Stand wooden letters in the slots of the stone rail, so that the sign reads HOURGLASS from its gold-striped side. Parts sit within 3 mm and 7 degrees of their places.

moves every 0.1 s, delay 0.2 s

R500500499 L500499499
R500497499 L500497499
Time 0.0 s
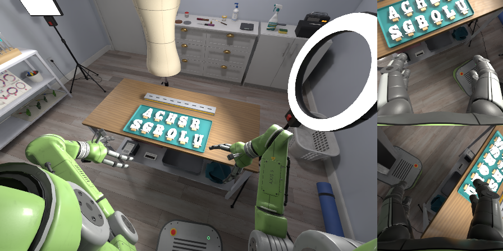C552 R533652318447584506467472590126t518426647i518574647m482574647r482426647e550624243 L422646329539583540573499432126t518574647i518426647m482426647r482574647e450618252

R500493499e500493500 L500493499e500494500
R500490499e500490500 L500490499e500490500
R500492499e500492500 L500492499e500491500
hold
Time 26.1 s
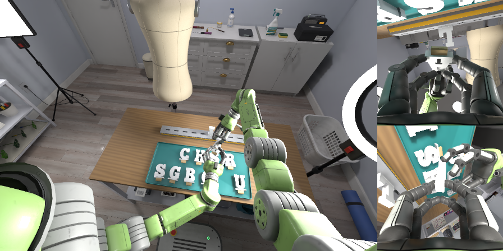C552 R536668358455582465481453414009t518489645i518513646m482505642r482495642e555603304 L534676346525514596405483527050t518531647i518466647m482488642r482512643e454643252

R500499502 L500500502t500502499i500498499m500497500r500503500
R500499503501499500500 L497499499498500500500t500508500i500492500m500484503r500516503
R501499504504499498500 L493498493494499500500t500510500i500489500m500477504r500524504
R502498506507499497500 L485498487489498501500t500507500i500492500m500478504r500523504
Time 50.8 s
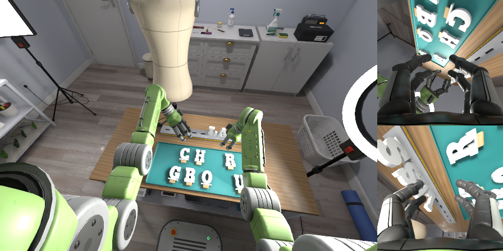C552 R543676357488596525438512422063t518460646i518539646m482540646r482461646e550632268 L495659362551577462500545590034t518525647i518475647m482475646r482525646e456606307

R442512466503525505500 L494502510499504500500
R442512466503524505500 L496503506
R442512466503524505500 L497503503
R442514467503524505500
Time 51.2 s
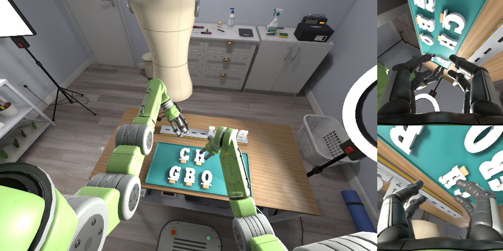C552 R521681345492594533416511447063t518460646i518539646m482540646r482461646e545638251 L492660366549576457505547588034t518525647i518475647m482475646r482525646e456601316

R443515468503525505500
R443516468503525505500
R444517469503524505500
R451517472503524505500
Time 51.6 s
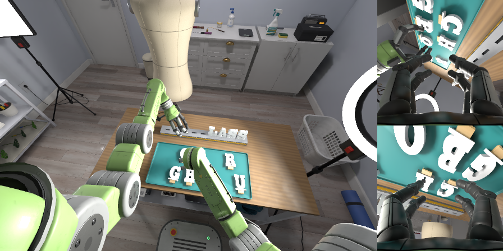C552 R494688330501592540401507486063t518460646i518539646m482540646r482461646e542640246 L492661367549576458505546589034t518525647i518475647m482475646r482525646e456602317

R460516477503524505500
R472515484502520505500
R483512490501515504500
R493507495501508502500
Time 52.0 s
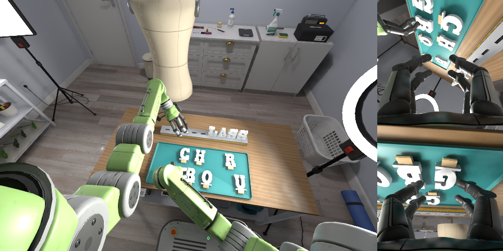C552 R480694322509590542401502515063t518460646i518539646m482540646r482461646e535641248 L492661367549576458505546589034t518525647i518475647m482475646r482525646e456602317

R499502498500502501500
R501499499
hold
hold
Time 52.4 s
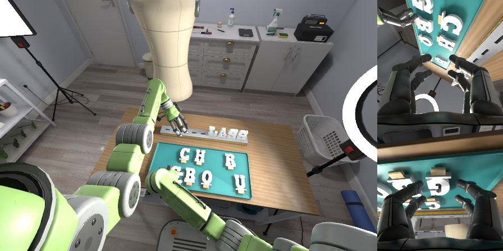C552 R477696321510590542403500522063t518460646i518539646m482540646r482461646e533641248 L492661367549576458505546589034t518525647i518475647m482475646r482525646e456602317

hold
L501499498
R501500500
L502499498
hold
R501499499
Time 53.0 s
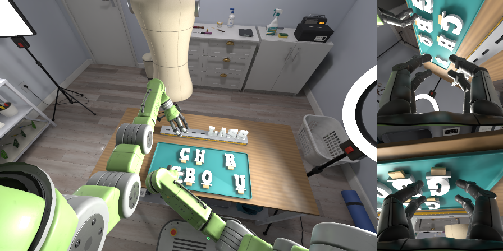C552 R478696321510591541402500522063t518460646i518539646m482540646r482461646e533641249 L492661367549576458505546589034t518525647i518475647m482475646r482525646e456602317

hold
R501500498
R502501498
R502504498
R502506498
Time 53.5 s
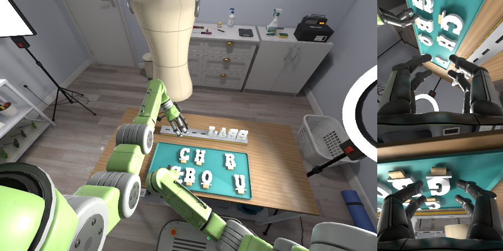C552 R478696321510591541402500522063t518460646i518539646m482540646r482461646e534641248 L493661367549576458505546589034t518525647i518475647m482475646r482525646e456602316

R501508498
R500508499
R500506499
hold
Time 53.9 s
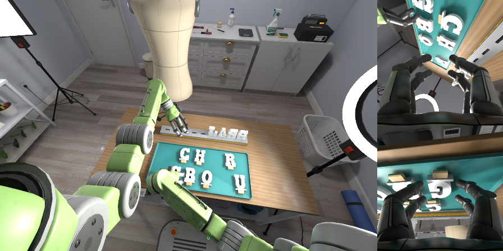C552 R478700321510591541402500522063t518460646i518539646m482540646r482461646e534641248 L492661367549576458505546589034t518525647i518475647m482475646r482525646e456602317

hold
hold
R501500499t500506500i500495500m500494500r500506500
R501501500t500511500i500489500m500489500r500511500
Rt500512500i500488500m500488500r500512500
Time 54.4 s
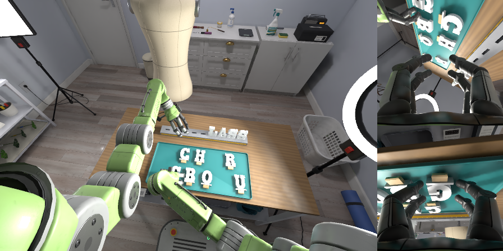C552 R478700321510591541402500522062t518461646i518539646m482539646r482461646e534641248 L492661367549576458505546589034t518525647i518475647m482475646r482525646e456602317

R500501499t500503500i500495500m500495500r500505500
Rt500515496i500476494m500479494r500520494
R501502499t500529489i500458483m500464484r500536484
Rt500536484i500450475m500458477r500542477
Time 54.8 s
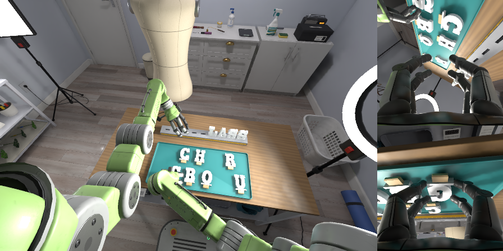C552 R478701321510591541402500522051t518467647i518534647m482527646r482474646e534641248 L492661367549576458505546589034t518525647i518475647m482475646r482525646e456602317

R501501499501500500500t500535485i500451476m500473485r500527485
R501496499502500500500t500538485i500448475m500481491r500519491
R501489500504499499500t500535486i500450477m500483493r500517493
R503481503510497497500t500534487i500452479m500485493r500515493
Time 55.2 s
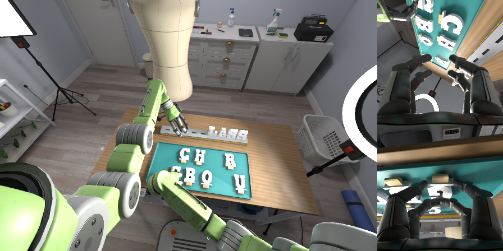C552 R478701321510590542402500522048t518469646i518533646m482505638r482495638e534642248 L492661367549576458505546589034t518525647i518475647m482475646r482525646e456602317

R506475507517496496500t500531489i500455482m500487494r500513494
R512472514521495494500t500528491i500459484m500490495r500510495
R516472522523494493500t500526492i500461486m500493497r500507497
R519476527524494493500t500524493i500464488m500495498r500505498
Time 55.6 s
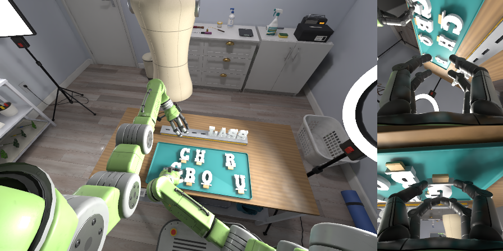C552 R481691325512578561401502517049t518469646i518533646m482506640r482495640e538642244 L493661367549576458505546589034t518525647i518475647m482475646r482525646e456602317

R521481530524494493500t500523494i500465489m500496499r500504499
R523484532525494493500i500467490m500497499r500503499 L500499499
R523487532525494493500t500522494i500468490m500498499r500502499
R521490529525493493500t500521494i500469491m500499499r500501499
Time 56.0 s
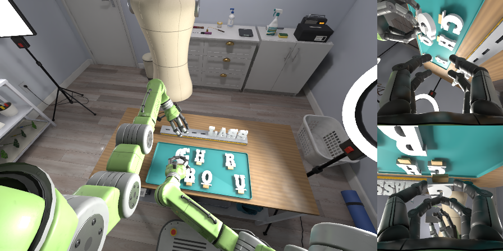C552 R490681339512552585401508509049t518469647i518533646m482506641r482494640e544644240 L492661367549576458505546589034t518525647i518475647m482475646r482525646e456602317

R518493524524493494500t500519495i500471492m500501500r500499500
R512495516520494495500i500473493m500502501r500498501
R508496510515496496500t500518496
R504497504509498497500
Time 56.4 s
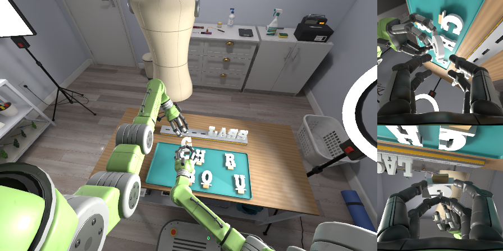C552 R497677350507521598401515504049t518469647i518534647m482508641r482493641e548646238 L492661367549576458505546589034t518525647i518475647m482475646r482525646e456602316

hold
hold
Rt500517496i500475494m500502501r500498501
Rt500516496i500477494m500504501r500497501 L501500498t500497500i500503500m500502500r500498500
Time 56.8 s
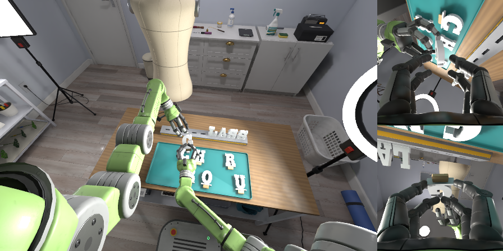C552 R498676351505513599402517503049t518468647i518534647m482509642r482492642e548646238 L492661367549576458505546589034t518525647i518475647m482475646r482525646e456602317

Rt500515496i500477495r500496501 L502504497499500500500t500494500i500505500m500505500r500495500
L504508495498500500500i500505500
Rt500518495i500473493m500498499r500502499 L506511493t500494500i500505500m500505500r500495500
Rt500521494i500469491m500493497r500507497 L508512492t500494500i500505500m500505500r500495500
Rt500522494i500468490m500492497r500508497 L507511492t500494500i500505500m500505500r500495500
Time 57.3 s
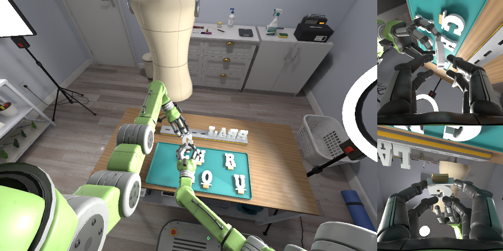C552 R498676351506513599402517503049t518469647i518534647m482511642r482489642e548646238 L494665365549575456505548588022t518518647i518481647m482480646r482520646e457604316

Rm500495498r500505498 L506507493t500494500i500505500m500505500r500495500
Rt500520495i500470492m500499500r500501500 L504505495t500495500i500505500m500505500r500495500
Rt500518495i500473493m500502501r500498501 L503503497t500499500i500501500m500502500r500495500
R500499500t500516496i500475494m500504502r500496502 Lt500500499m500499500r500495500
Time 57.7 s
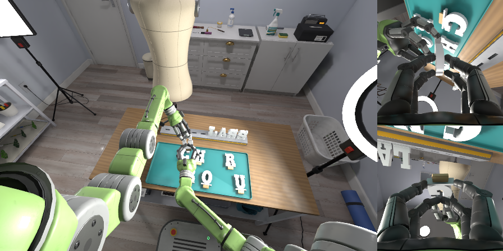C552 R498676351506513599402517503049t518469647i518533647m482507640r482493640e548646238 L496668363549575456505548588014t518514648i518484647m482484647r482515646e457607315

Ri500477495m500505502r500495502 Lt500490496i500512495m500511496r500491496
Rt500515497i500478495m500505502r500495502 L500499498t500478489i500529485m500529486r500475486
Rt500515496r500497500 Lt500468481i500543471m500543472r500461473
Rt500517496i500475494m500499499r500501499 Lt500466478i500546467m500546467r500458469
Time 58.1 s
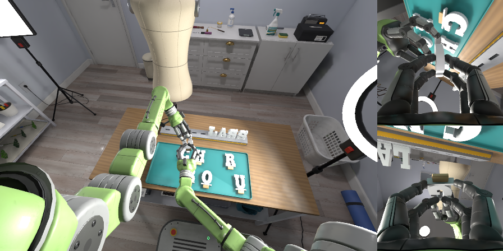C552 R498676351506513599402517503050t518469647i518534647m482511643r482489643e548646238 L497668363549575456505548588011t518512647i518485646m482485646r482512646e458607314

Rt500519495i500472492m500496498r500504498 Li500546467
Rt500515496i500478494
R501500499t500505499i500492499m500500501r500500501
R501500500t500499500i500501500m500504502r500497501 L500499500
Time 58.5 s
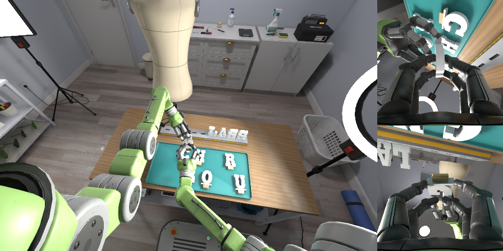C552 R498676351505513599402517503050t519468647i518534647m482509641r482491641e548646238 L497668363549575456505548588009t518511646i518486646m482486646r482511645e458607314

Rt500498500i500501500m500505502r500495501 L500499501
R500499501t500498500i500502500m500505501r500495501 L501499502
R501499502t500498500i500502500m500504500r500496501 L501499502
Rt500495500i500505500m500509501r500491502 L501499502501500500500
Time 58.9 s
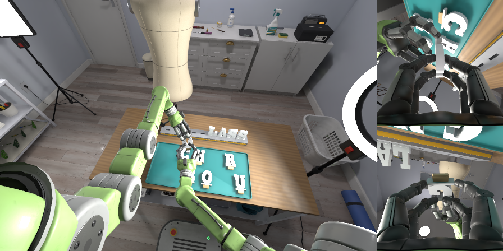C552 R498676352506513599402517503055t519466647i518536647m482514643r482486643e547646238 L497668364549575456505548588009t518511646i518486646m482486646r482511645e458607315

R503499494497500501500t500491500i500509500m500521503r500478503 L501499505504501501500
R508499487492501502500t500494500m500521503r500478503 L503498509508501502500
R520500483487502503500t500498500i500504500m500517502r500483502 L507498514511502502500
R531502483483503504500i500499500r500491501 L512499518514502502500
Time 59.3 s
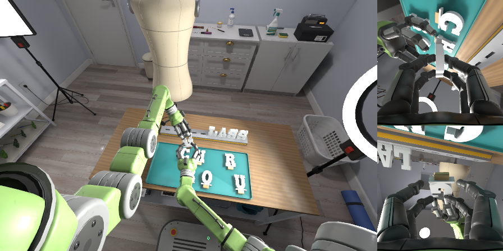C552 R500677349506521598401515503070t519458647i518544647m482533646r482467646e550646236 L498668367548579462505541591009t518511646i518486646m482486646r482511645e459607315

R541505486480503504500t500501499i500496499m500504500 L518500522515502503500
R547508489478504504500m500502500 L522502523515502503500
R550509491478504505500i500497500 L524503523515502503500
R550510493478504505500m500501500r500499500 L525505521516502503500
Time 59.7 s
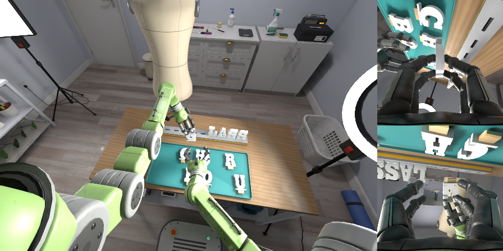C552 R518680343508549587401510504066t519460646i518541646m482539646r482461647e556643227 L505670377543587477508522597009t518511646i518486646m482486646r482511645e462609316

R549511495478503504500 L526506519516502503500
R549512496477503504500 L526509516516502502500
R549514498477504505500 L524510513514501502500
R547516499478504504500 L520512510511501502500
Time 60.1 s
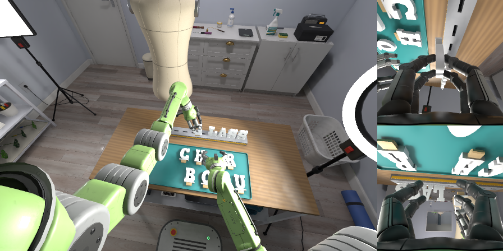C552 R537685341507572569400505506065t519459646i518540647m482539646r482460647e552641223 L515672385540591493511503599009t518511646i518486646m482486646r482511645e469611315

R541517499481503503500 L515511507507500501500
R533516500485502503500 L510509504505500500500
R522515500490502502500 L506507501
R512512499494501500500 L503505499
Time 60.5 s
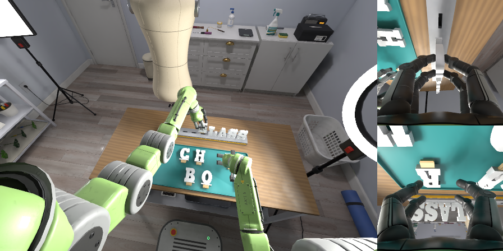C552 R555693340504588547400500509065t519459646i518540647m482539646r482460647e548641234 L521677389538592503512492599009t518511646i518486646m482486646r482511645e472611314

R504507498497501499500 L501501499
hold
hold
hold
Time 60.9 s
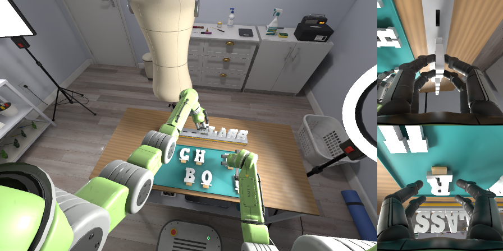C552 R558696340504591542401500510065t519459646i518540647m482539646r482460647e548641237 L522679389538592504512491599009t518511646i518486646m482486646r482511645e473611314

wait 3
R499499499
hold
L499499499
hold
hold
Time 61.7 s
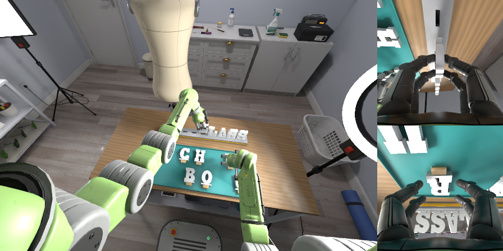C552 R558696340505591541401500510065t519459646i518540647m482539646r482460647e548641237 L522679389538592504512491599009t518511646i518486646m482486646r482511645e473611314

R500501500 L499499498499500500500
R500502499499499500500 L499500498498501501500
R500503499 L499501499
R500503499 L500503499
R500504499 L499505498
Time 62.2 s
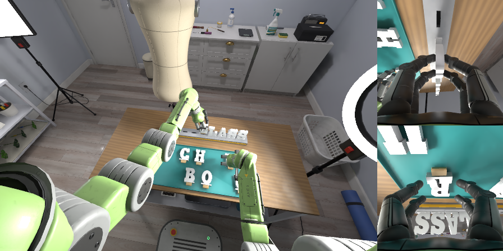C552 R558698340504591540400501509065t519459646i518540647m482539646r482460647e548641237 L522680389537593502513493599009t518511646i518486646m482486646r482511645e473610316

R500505499 L499505498
R500505499 L499504499
R499505499 L499504499
R499504499 L499504499
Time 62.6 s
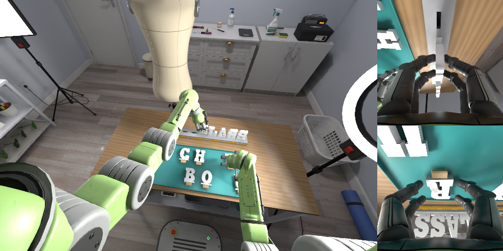C552 R558700340504591541400501509065t519459646i518540647m482539646r482460647e548641237 L522682389537593502513493599009t518511646i518486646m482486646r482511645e474609316

L499505498
L499503498
Lt500468480m500545467
hold
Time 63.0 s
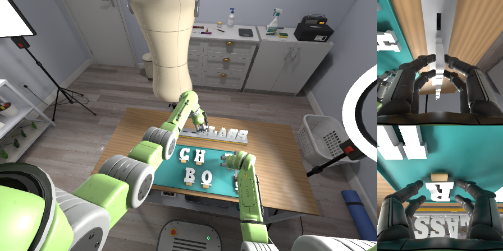C552 R558701340504591541400501509065t519459646i518540647m482539646r482460647e548641237 L522684389538593502513493599009t518511646i518486646m482486646r482511645e474609317

hold
R500500500t500506500i500494500m500494500r500506500 Lt500482492i500527487m500526487r500476488
R500500500501501501500t500511500i500489500m500489500r500511500 Lt500499500i500501500m500501500r500499500
Rt500512500i500488500m500488500r500512500 L499500499t500501500i500499500m500499500r500501500
R500500499t500503500i500495499m500495499r500505499 Lt500501500i500499500m500499500r500501500
Rt500515496i500476493m500480494r500521494 Lt500502499i500499499m500499499r500501499
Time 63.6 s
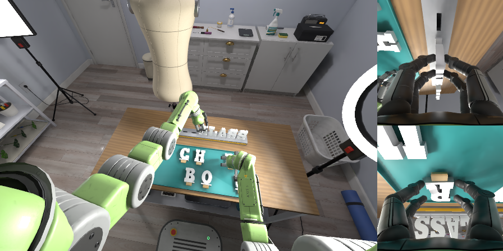C552 R558701340504591541401500510053t519466646i518534647m482533647r482467647e548641237 L522684389537593502513493599012t518512647i518485647m482485647r482512646e474609317

R500501499t500528490i500458482m500464484r500536484 Lt500502499i500498499m500498499r500502499
Rt500536485i500450475m500458478r500542477 Lt500510500i500492500m500492500r500509500
R499500499m500472485r500527485 L500498499t500511500i500490500m500489500r500512501
R498494499501499499500t500539484i500447474m500479490r500521490 L498493498i500493500m500493500r500510501
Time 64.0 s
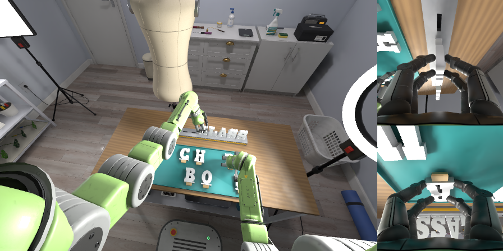C552 R558701340504591541401500510049t519468646i518532646m482505637r482495637e548641237 L522684389537593502513493599020t518517646i518481646m482481646r482516645e474609317

R496487500504499499500t500536486i500449476m500482492r500518492 L495488498t500504500i500497500m500497500r500505501
R488478501509499498500t500535487i500451478m500484492r500517492 L490483496498500500500
R478473502514498497500t500531489i500454481m500486493r500514493 L487477494496500500500
R465473503518497496500t500528491i500459484m500490495r500510495 L483473491494499500500
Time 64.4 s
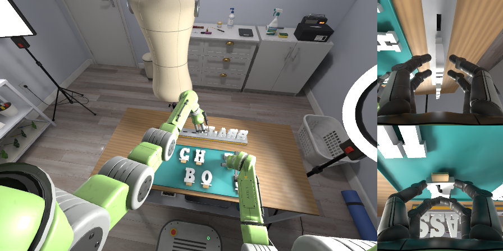C552 R556696340505588547400501509048t519469646i518533646m482505639r482495639e548641234 L520680389537593501513494599035t518525646i518475646m482474646r482525647e472610315

R456476505520497496500t500526493i500462487m500493497r500507497 L479473488491499500500
R451479507521497496500t500524493i500464488m500495498r500505498 L476475486488499500500
R448483508521497496500t500523493i500466489m500496498r500504498 L475478484486499501500
R447486508521497496500t500522494i500468490m500498499r500503499 L475480482486499501500
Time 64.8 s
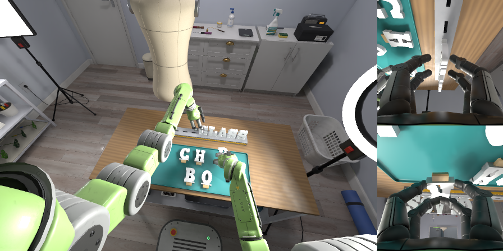C552 R542687343508574566400505507049t519469646i518533646m482505640r482494640e551641225 L513670386537593493511503599035t518526646i518475646m482474646r482525647e468609316

R447489508521496496500t500520494i500469491m500499499r500501499 L475482480486499500500
R446491508521496496500t500520495i500470492m500500499 L474485477486499500500
R447492507520496496500t500519495i500471492m500501500r500499500 L474488477486499501500
R453492506521496496500 L477493477486500501500
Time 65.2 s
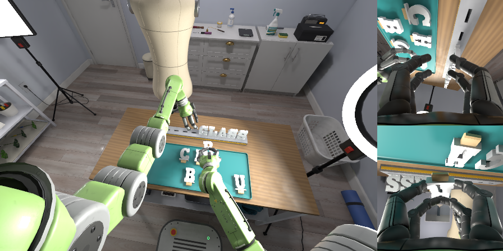C552 R517680348509547588401511504049t519469647i518533647m482507640r482493640e554643229 L501662376537589475509524597035t518526646i518475646m482474646r482525647e463605316

R461494506520496496500t500520495i500470492m500498500r500501500 L482497479486500500500
R471495504517497497500t500522494i500467490m500496499r500504499 L489500484488499500500
R482495502513498498500 L495502489491499501500
R492497500507498499500i500468491m500497499r500503499 L499502493
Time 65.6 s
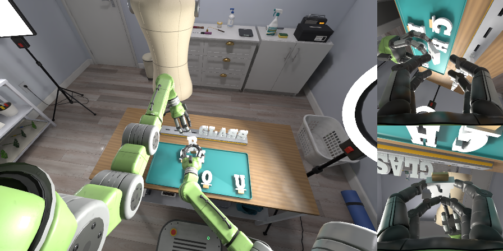C552 R501677351507523597401516503049t519468647i518533647m482507640r482493641e549646237 L494660369537584460508540591035t518526646i518475646m482474646r482525647e460600317

Rt499520495i500470492m500499500r500501500
R501498499t499519495i500472492m500501500r500499500
Rt500518496i500473493m500502501r500498501
Rt500517496i500474494m500503501r500497501
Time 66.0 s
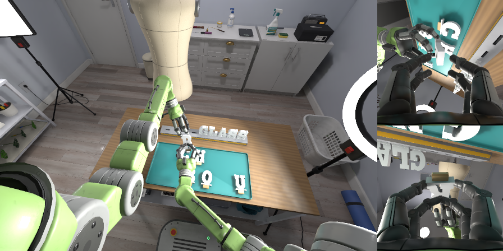C552 R497676352505514599401517503049t518468647i518533647m482507641r482493641e547646238 L493661366537582456507545589035t518526646i518475646m482474646r482525647e460599318

Ri500475494
hold
R501499499 L501500498
R501499499i500474493m500499500r500501500
Rt500518495i500473492m500498499r500502499
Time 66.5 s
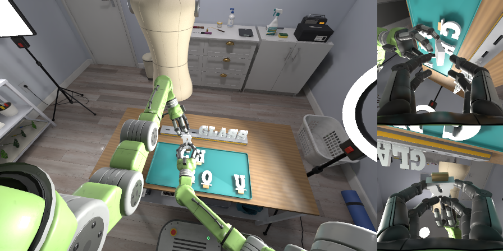C552 R497676352505514599401517503050t518468647i518533647m482510642r482490642e548646238 L493661366537582456507545589035t518526646i518475646m482474646r482525647e460599318

Rt500519495i500472492
hold
Rt500518495i500473493m500501500r500499500 L501502498t500495500i500504500m500504500r500495500
Ri500474493 L502506495500500499500
L503510492i500504500r500495500
